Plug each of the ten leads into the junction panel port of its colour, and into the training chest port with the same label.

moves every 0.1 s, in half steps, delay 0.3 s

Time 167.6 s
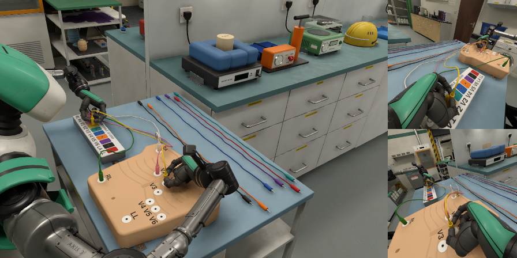C533 R486654419426566507509498600001t517535607i519557607m507545562r490543556l478542550e476626322 L412661500498568426400495499000t516463606i518442609m507455563r490457555l478458551e308625513

Rt500498500i500502500 Lt501503500i499497499m499499508r500501505
Ri500501500 Lt501503500i499497499m500500508l500500502
R500496500 L500496500t501503500i499498499m500500505r500500502l500500502
R508478499497500490500i500501500m500500502r500499501l500499501 L499480512506502495500t500501501i499500500m500500504r500500502
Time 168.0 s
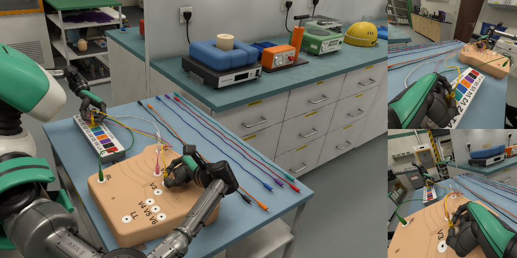C533 R486654419426567507509498600003t518534607i519559607m507545562r490543556l478542550e476626322 L412661500498568426400495498003t517465606i519440608m506456571r490458561l479460556e308625513

R518458496494502481500i499501500m500499506r500497503l501497503 L499462524514506491500r500500502l500500502
R512466497496502485500m500498507r500498506l500499504 L499468519513504492500i500501500m500500499r500500502
R504486498m500499507r500499504l500499503 L500488507t500499500
Rm499500506r500500503l501499505 Lr500501501l501501501
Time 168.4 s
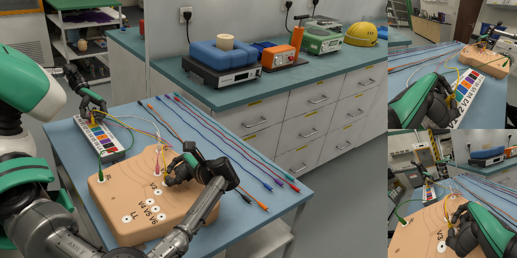C533 R488650419430572507509500600004t518533607i519560607m507544565r490541557l478540552e476624322 L412657503499571430400499500005t518468607i518439608m506456577r490459564l478460558e308625513

Rt500503499i500498500r500500505l501499505 L500500500t499498499i500502500r500501501
Rt500502499 Lt500499499i500501500m500500499
Rt501508496i501493497m500500499r500500501l500501500 Lt500493497i501506497m500500498r500500499l500500499
Rt500502500i500498500m500500501r500500501l500500501 Lt500497500i500503500m500501500r500500501l500499500
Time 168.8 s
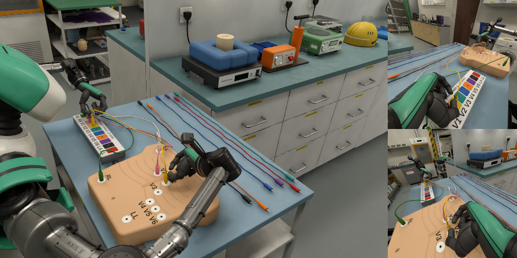C533 R489648419432573506510500600003t518534607i519560608m506543573r490540563l479539558e476624322 L412655504500573432400500501004t518467607i518439608m506456575r490459565l479461560e308625513

Rt500504498i500495498m500500499r500500499l500500499 Lt501496498i501505498m500500499r500500499l500500499
Rt499497502i499501502m500500501r500500501l500500501 Lt500503501i500500501m500500501r500500501l500500501
Rt500500499i500498500 Lt500501500i500502500l500501500
Rt500498502i500502502 Lt501493496i502508496m500500498r500500498l500500498
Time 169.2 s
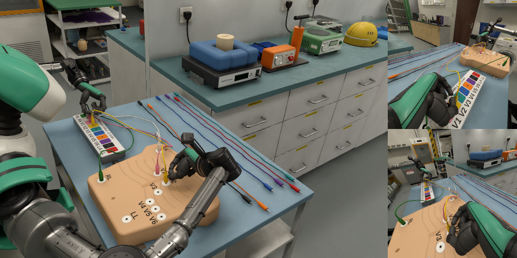C533 R489648419432573506510500600000t518539604i519555606m506543573r490540565l479539559e476624322 L412655504500573432400500501000t518461605i519444606m506457573r490459565l479461559e308625513

Ri500501500 Lt500499500i500501500m500500501r499500500l501500500
Lt499502502i499496502m500500501r500500501l500500501
hold
hold
R486500502 L501500488
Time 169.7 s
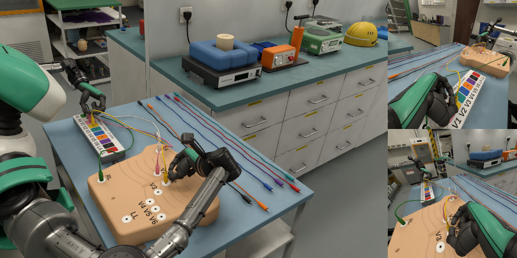C533 R489648419432573506510500600000t518537606i519556608m506543574r490540566l478539560e476624322 L412655504500573432400500501000t518461604i520447606m506457574r490460565l479461559e308625513

R476502502 L501502478
R482510501 L500510483
R493520500 L500518493
R500524500 L500522500
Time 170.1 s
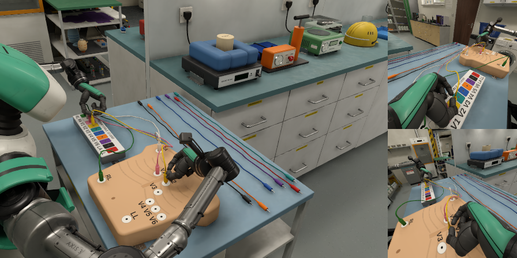C533 R487648419432573506509500600000t518537607i519556607m506543574r490540566l478539560e476624322 L412655502500573432400500501000t517463606i519443608m506457574r490459566l478461560e308625513

R502524501 L500524500
R502528501i499501502 L500524500
R503530500t499504498i499501502 L501526498
R503528500t500509496i500497501m500500498r500500498l501500498 L503526500500502503500t499496499i500504499m500500498r500500498l501500499
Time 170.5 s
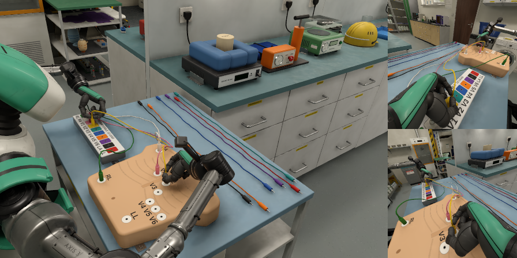C533 R486651419432573507510499600000t518536607i519556605m506543574r490540566l478539560e475625320 L412658501500573432400501500000t519462605i519443607m506457574r490459566l478461560e308624513

Rt500514493i501492498m500500497r500500497 Lt500491497i501510497m500500497r500500497l501500497
R503520500t501520488i502486494m500500497r500500497l501500497 Lt501484493i503515493m500500497
Rt502521487i503485494m500500497r500500497 Lt502479489i504519489m500500497r500500497l501500497
R503518500t501516491i502488496 L502522501t501484492i503515492
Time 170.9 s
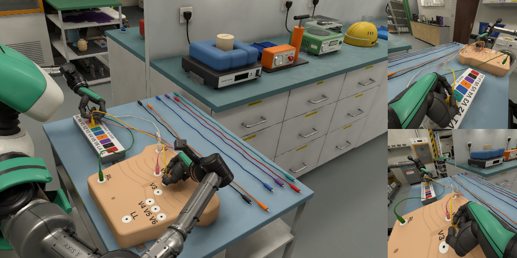C533 R485653419433573507510499600000t519536606i519556604m506543573r490540565l479539558e475625321 L412659501500573432400501501000t519463603i519443605m506457573r490459565l479461559e308624513

R503508500t499504497i500496499m500500501r500500501l500500501 L502514501t500494498i501506498m500500501r500500501l500500501
R504500498t499498500i500500501 L500502500t500501500i500499500
R504492498t499497500i500501500 L500494500t500502500
R504480498498500499500t500497500i500502500 L500482503500500500500i500498500
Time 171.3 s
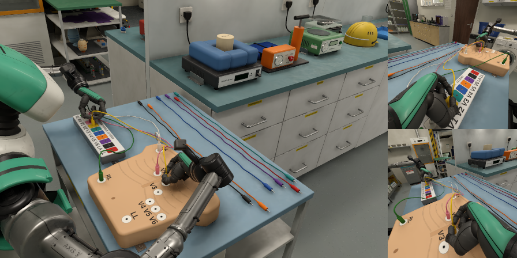C533 R485653420433574507509499600000t520538606i519556603m506543569r490540562l479539556e475625321 L412659501500574432400501501000t519463604i519443605m506456570r491460562l479461556e308625513

R512460497496504492500t500498500 L501460513510498500500
R527446497492508484500t499497500i499502502m500500502r500500501l500500501 L500444527520496503500t499502501i499498501m500500501r500500501l500500501
R547442500489510475500i499502503r500500502l500500502 L509438546526494504500t499503502i499498502m500500502
R564448504487510471500i499503503m500500502e516464526 L521442563534494505500i499498502r500500502l500500501
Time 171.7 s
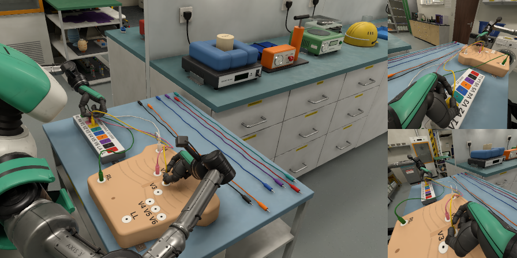C533 R487649419434575506511501599001t519534606i519558604m506543571r490540564l479539557e475625321 L412655502499575434400500501001t519464604i519441605m506457572r491460564l479461558e308624513

R578464515485512469500t499500500e520464540 L542456571534494505500l500500501
R584480524485512469500t499500500r500500501e520466547 L562470575534494505500t499501501m500500501
R588492529487512471500e521472550 L576480575534496505500i500499500
R589494530490510470500e519472551 L579482575534496505500
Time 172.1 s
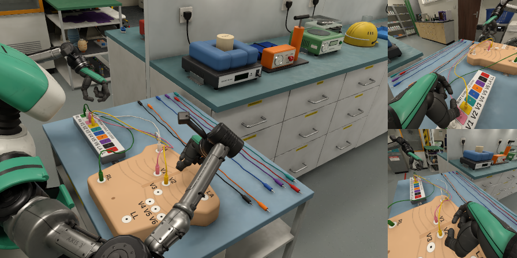C533 R498638419449586504518506598005t518532606i518561607m506543573r490540565l479539559e477620324 L415644513499587451400497497004t518467605i518439607m506457573r491460565l479461559e312625516

R588496529487510471500m500500501e517472555 L579484575534494505500
R586494528487512471500e514474555 L577482574534494505500
R585502530488512469500e513478557 L577490574534494505500e594488514
R588510532486512468500e512480558 L579498575536494504500e582482506
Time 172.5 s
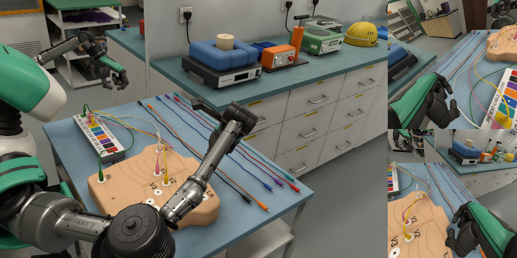C533 R518636425468595499528511595005t518532606i518561607m506543574r490540566l479539559e482613335 L431640531497596473400495492005t518468606i518438607m506457574r491460566l479461559e332630526

R587516534488512466500e510484557 L580506573539494504500
R585522533488512466500e509488559 L577516571539494504500
R584532531486512465500 L575526570539494504500
R581538532486514465500 L576534568541494505500
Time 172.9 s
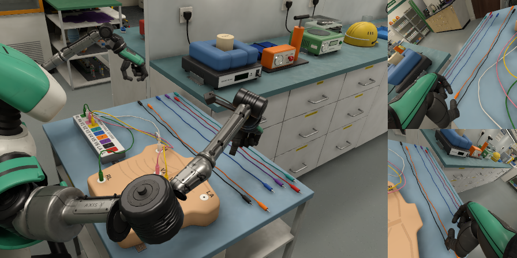C533 R540637432492599490541512591005t518532606i518561607m506543574r490540566l479539559e485607351 L450638550494600500401494486005t518468606i518438607m506457574r491460566l479461559e357627529

R575548533486514465500 L573544566541494505500
R572552530486512465500 L570550561541496505500
R570556529486512465500 L568556560541496505500
R570558529486514465500e501514570 L568558560541494505500
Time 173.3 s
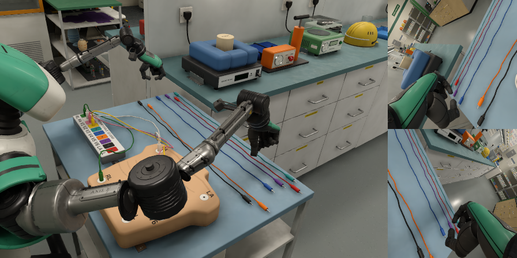C533 R556643438512597481551511585005t518532606i518561607m506543574r490540566l479539559e487607361 L464644564490597524402494480005t518468606i518438607m506457574r491460566l479461559e368626528

R569558531486512465500e496524576 L568558557539494504500e567510472
R566554528485512467500e494538582 L564556554536496504500
R554546525488510472500e491540577 L553544546532498504500
R539536518493506480500 L538536533525498503500
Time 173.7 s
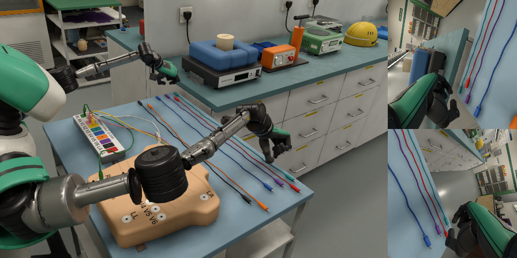C533 R572654443533589468561506579005t518532606i518561607m506543574r490540566l479539559e487610374 L478655578484586549403497475005t518468606i518438607m506457574r491460566l479461559e383628523

R521518508495502489500 L519518519514500501500
R506508502 L505506506
R500500500500500497500
hold
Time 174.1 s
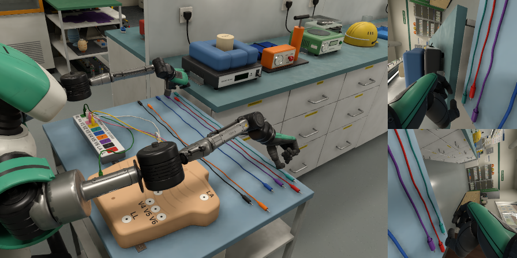C533 R583662448545579459567501575005t518532606i518561607m506543574r490540566l479539559e485618391 L488663587480574565404499472005t518468606i518438607m506457574r491460566l479461559e398630514

hold
hold
hold
hold
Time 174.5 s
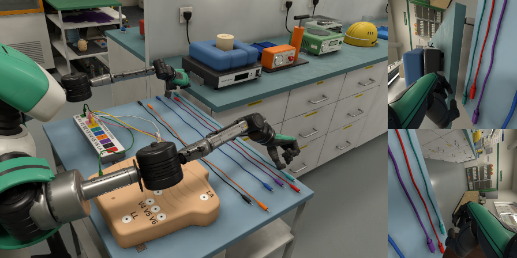C533 R583662448546579459567501575005t518532606i518561607m506543574r490540566l479539559e485619392 L488663587481573565404500472005t518468606i518438607m506457574r491460566l479461559e398630514

Le498488503
Le498480503
Le497480500
Le498480499
hold
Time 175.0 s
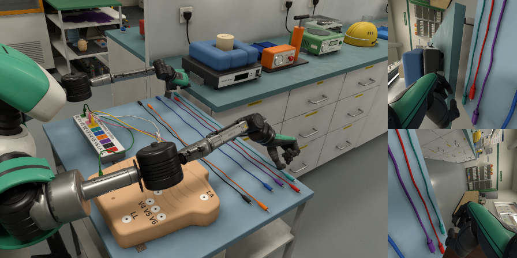C533 R583662448546579459567500575005t518532606i518561607m506543574r490540566l479539559e485619391 L488664587481573565404500472005t518468606i518438607m506457574r491460566l479461559e398629515

Le501490498
hold
hold
hold
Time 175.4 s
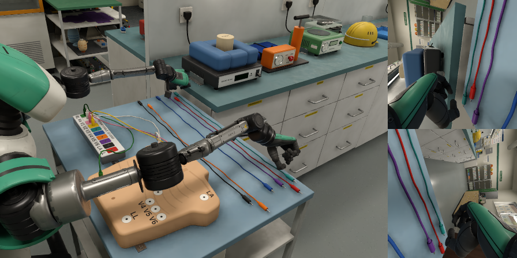C533 R583662448546579459567500575005t518532606i518561607m506543574r490540566l479539559e485619391 L488663587481573565404500472005t518468606i518438607m506457574r491460566l479461559e398625515

R505516496t500502500i500499500 L499516502501496498500t500499500i500501500
R509532494t501505498i501496498m500500498r500501498l500500499 L498530506501492498500t501495498i501505498m500500498r500500498l500500499
R510536493500498500500t500502499i500498499m500501500r500501500l501500500 L497534508500492500500t500498500i500501500m499500500r499500500l501500500
R509528491t500505497i500495498m500500498r500500498l500500499 L497528508500494500500t501494498i501505498m500500498r499500498l500499499
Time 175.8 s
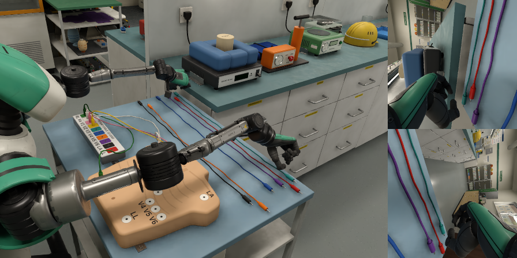C533 R584663448546579459567500575005t518532606i518561607m506543574r490540566l479539559e485619392 L488664588481573565404500472005t518468606i518438607m506457574r491460566l479461559e398625514

R508520489t499498501i499502501m500500501r500500501l500500501 L494522508t499502501i499499501m500500501r500500501l500500501
R505516489 L492518507500498500500
R506514492 L493516510
R506514492i500501501 L494514508
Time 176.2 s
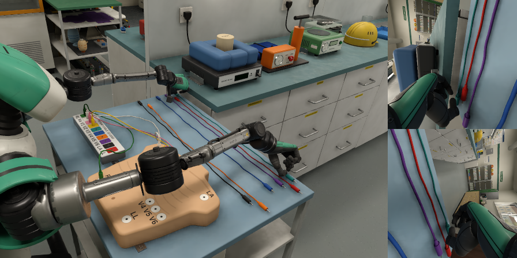C533 R586669446546579459566501575000t518536605i519558606m506543573r490541565l479539559e485623392 L488670589478573564406500467000t518464605i519441607m506457573r490460565l479461559e400628513

R504508495 L498508503
R501504496i500500501
Rt501499501 Lt501500501
Rt501502501i500498501 Lt501498501i500502501
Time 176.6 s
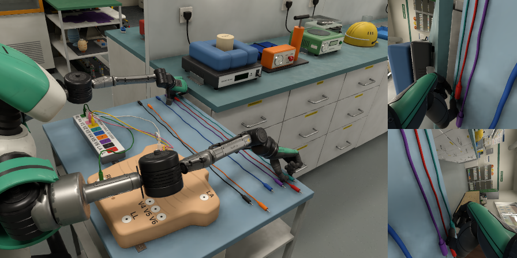C533 R587672445546579459566500575003t517534606i518561607m506543574r490541566l479539560e485625392 L486674591478573564406501466003t517466606i518440607m506457574r490460566l478461560e400630513

Rt500504501i500496501 Lt501496501i501504501
Rt500504500i500495500 Lt501500500i500502500
Rt501503498i501496498m500500499r500500499l500500499 Lt501497497i501504497m500500499r500500499l500500499
Rt502509495i502491495m500500497r500500497l500500497 Lt501492495i501508495m500500497r500500497l501500497
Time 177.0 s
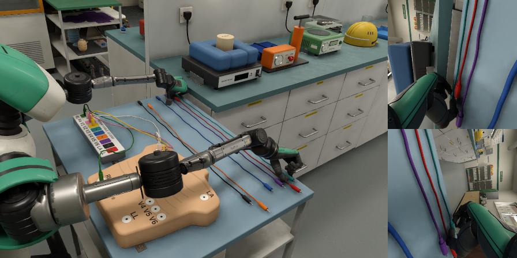C533 R587672444546579459566500575002t517535606i518560608m506543574r490541566l479539560e485625391 L486674591478573564406501466002t517466606i518440608m506457574r490460566l478461560e400630513

Rt502513492i502488493m500500497l501500497 Lt502487493i502511493m500500497
Rm500500497r500500497 Li502510495m500500497r500500497l501499497
Rm500500497r500500497l501501498 Li502511495m500500497r500500497l501499497
Rm500500497l500500498 Lm500500497r500500497
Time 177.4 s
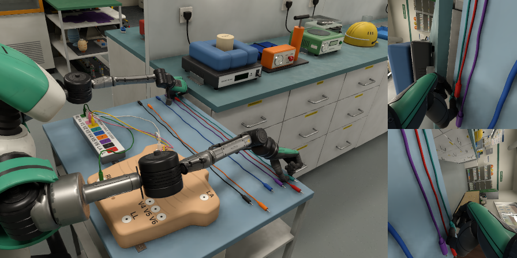C533 R587672444546579459566500575000t517536606i518558607m506543572r490541564l479539558e485625391 L486674591478573564406501466001t517465606i518442607m506457572r490460564l479461558e400630513

Rm500500497r500500497l500500498 Li502511494m500500497r500500497l500500498
Rm500500497l500500498
Rm500500497r500500497l500501498 Lm500500497r500499497l500500498
hold
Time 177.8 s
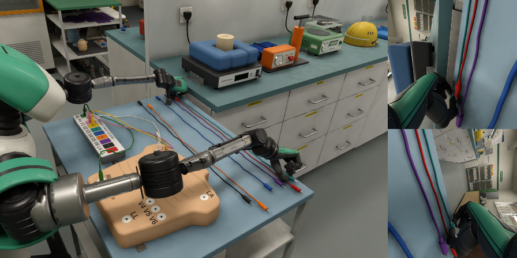C533 R587672444546579459566500575000t517536606i518558607m506543568r491540561l479540555e485625391 L486674591478573564406501466000t517465606i518442607m506457568r490460560l479460554e400630513

Rm500501497r499501498l500501498
R499494502 L500494497m500499498r499499499l500499499
R494472505500498503500 L501474491497500500500
R486450505499498504500t502512493i502489494m500501499r500501499l500501499 L501450486t502489494i502510494r499499499l500499499
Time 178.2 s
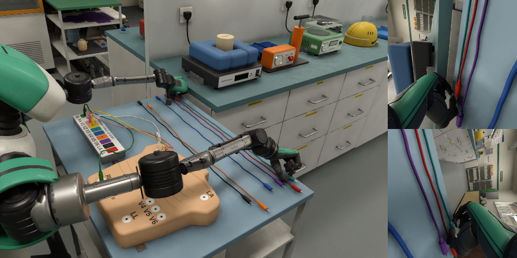C533 R587672444546579459566500575000t517536606i518558607m507543565r491540558l479540553e485625391 L486674591478573564406501466000t517464606i518442607m506456565r491459557l479460552e400630513

R479440502499496504500t501508496i501493497 L495438479496500499500t501494497i501506497m500499499r500499499l500499499
R471438496499496504500t501506497i501494498r500501499 L488438472494502498500t501496498i501504498
R462438487500496507500r500502499e505446449 L481438461493502500500r500499499e453460523
R454438479500494510500e503442435 L473436453493502500500t501495497i501505497e444456526
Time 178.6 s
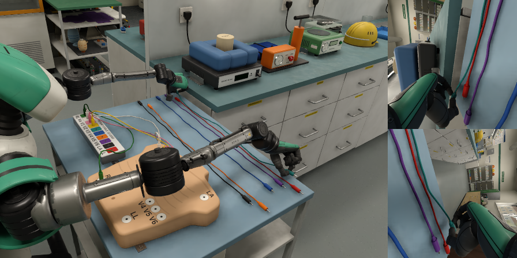C533 R585664445545580460565502576001t517536607i518558608m506545563r490542556l478542551e486620389 L486665588478575563406500466000t517464606i518442607m506455563r490458556l478459551e398626515

R445438470500494510500t501507496i501493496 L463434446491500499500t501494497i501506497
R442440465500494510500t502509495i502492495 L458436442491500499500t500494498i501506498
R442438465500494510500t502510494i502491495 L458436442490502500500t500494498i501506498
R450448471499494509500t502512493i502490494 L464448451490502500500t499501503i500500503m500502512r500503511l501503509
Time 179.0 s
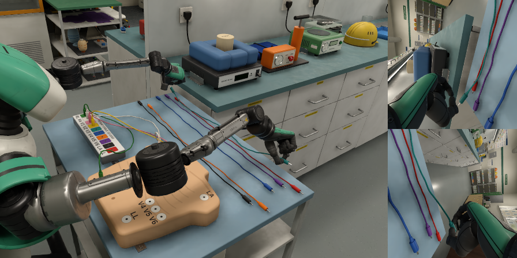C533 R575651441542582462561506579001t517535607i518558608m506545562r490543556l478542551e487608376 L481652578479578559405499468000t519460603i519447605m506455562r490457556l478458551e386617521

R475472484t502513493i502489494 L480472473t500498502i500501502
Rt502513492i502488493 Lt500497502r500501508
Rt501511493i501490494 Lt500496498i500504498m500499501r500499501l500499501
Rt501507496i500494497 L502500501t501496497i501505497m500500497r500500497l501500497
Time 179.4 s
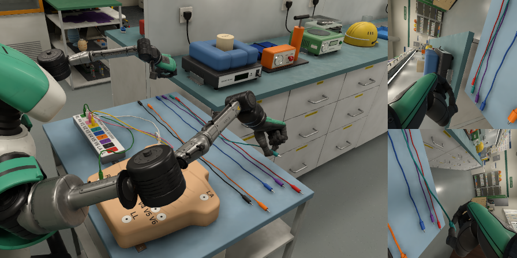C533 R565641436540584463558508581001t517535607i519558608m506545562r490543556l478542551e486603365 L474641569481581556405499469000t518460606i519447607m507457569r490460562l479461556e378613523

R498498499t501506497i501495498 Lt500498498i500503498r500500497l501500497
Lt500498499i500503499m500500497r500500497l500500497
Ri501495497 Lm500500497r500500497
Lt500498499i500502499r500499498l500499499
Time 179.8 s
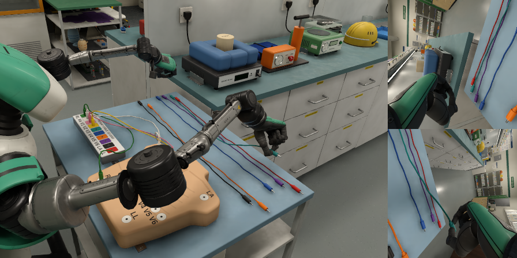C533 R565641436539584463558509581001t517535607i518558608m506545562r490543556l478542551e486603365 L474641569480581555405498469000t518459606i519448607m507457571r490460563l479461557e378613523

L503504502t500499499
L513522509504496501500t500502499i500497499m500500501r500500501l500500501
L526542519507492500500t500508500i499491500m500500502r500500502l500500502
L535558523509492501500t500511501i499488501m500500505
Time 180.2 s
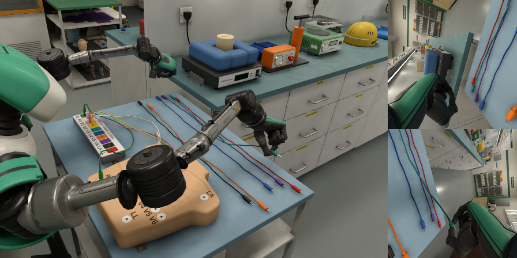C533 R565641436539584463558509581001t517535607i518558608m506545562r490543556l478542551e485603365 L474641569480581555405498469000t517459606i519448608m507457569r490459561l479460555e378613523

L538564526510492503500t500509501i499491501r500500502l500500502
L540566527510490503500r500500502
L538562526510490503500t500501500r500500502l500500502
L530558520509494501500r500500502
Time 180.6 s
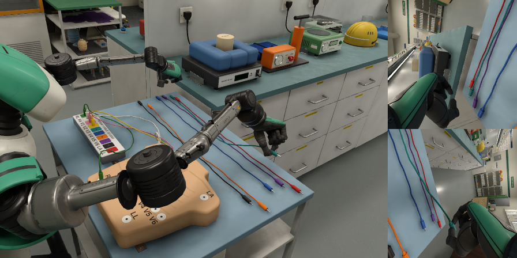C533 R565641436539584463558509581001t518535607i518558608m506545562r490543556l478542551e486603365 L481653574476577558407498463008t517469607i518437608m507457573r490459563l478460557e387618520

L522552514507496500500
L511544508
L503536502
L499524502
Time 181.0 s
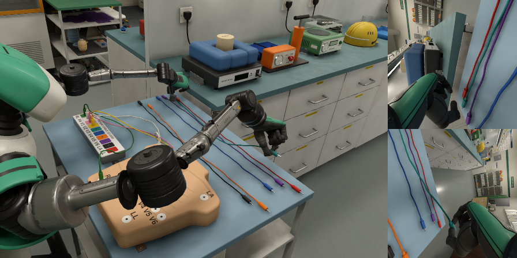C533 R565641436539584463558509581001t518535607i518558608m506545562r490543556l478542551e486603365 L487666578471573561409499458010t517471607i518435608m507457574r490459566l478460559e398625514

L499514502e500500500
L503506502
L508500503
L511498505
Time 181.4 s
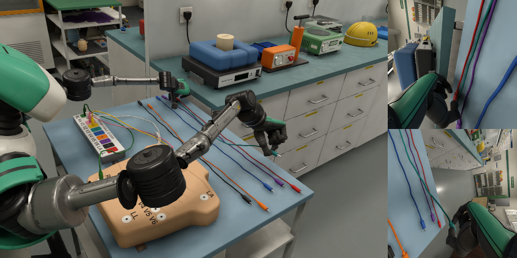C533 R565641436539584463558509581001t518535607i518558608m506545562r490543556l478542551e486603365 L488672579471573562410500457010t517471607i518435608m507457574r490459566l478460559e399627514

L513498509
L515498511
L514500508
L508496503
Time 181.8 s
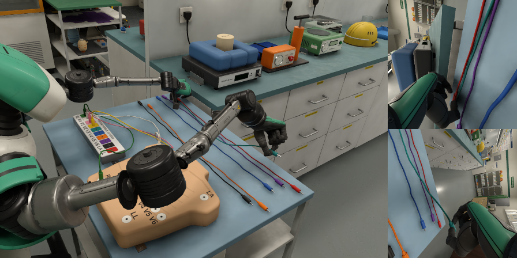C533 R565641436539584463558509581001t518535607i518558608m506545562r490543556l478542551e486603365 L490672580471573562409500457010t517471607i518435608m507457574r490459566l478460559e403628510

L502490501t500498500i500501500
L494472501t500496498i500504498r500500499
L487462498500496500500t500498500i500503500r500501500
L474466498500490500500t501496498i501504498m500500499r500500499
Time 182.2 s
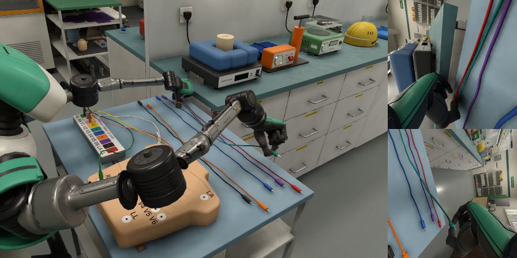C533 R566641436539584463558509581001t518535607i518558608m506545562r490543556l478542551e486603365 L492671581471573561409500458009t517470607i518435608m507457574r490459566l478460559e408629506

L463478500500484500500t500500501i500500501m500500501r500500501
L462486502500482500500t500498499i500504499m499500500r500500499
L469490502500486500500t500502501i500499501m499500501r500500501
L483496500500492500500
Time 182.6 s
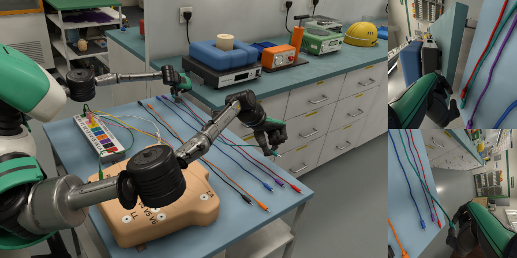C533 R565641436539584463558509581001t518535607i518558608m506545562r490543556l478542551e486603365 L487665581467573560412500452003t518466605i518439607m507457573r490460565l478460559e402625511

hold
hold
L500502500
L500512507500504500500
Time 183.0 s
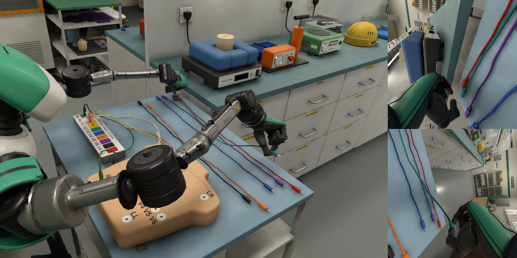C533 R565641436539584463558509581001t518535607i518558608m506545562r490543556l478542551e486603365 L483664581463573557416500446005t518468606i518439608m506457574r490460566l478460559e400624513

L499524514500508500500
L500530517500510500500
L501528516500508500500
L501520508
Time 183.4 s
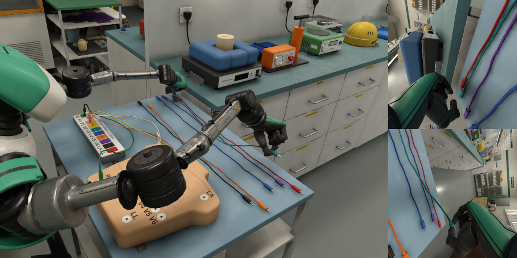C533 R565641436539584463558509581001t518535607i518558608m506545562r490543556l478542551e486603365 L483666583464573558415500448005t518468606i518439608m506457574r490460566l478460559e399625513

L503512500
L504504491
L507502488
Rt500506496 L509500484
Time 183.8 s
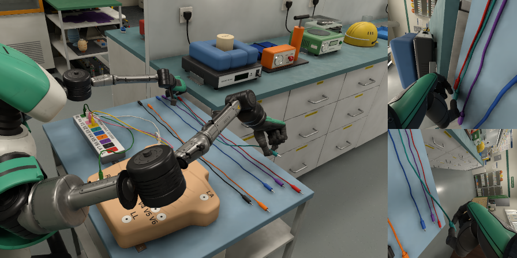C533 R565641436539584463558509581001t518535607i518558608m506545562r490543556l478542551e486603365 L483671585466573559413500451005t518468606i518439608m506457574r490460566l478460559e399627514

L510500483
L511498481
L511498485i499499500e506492492
L505494494
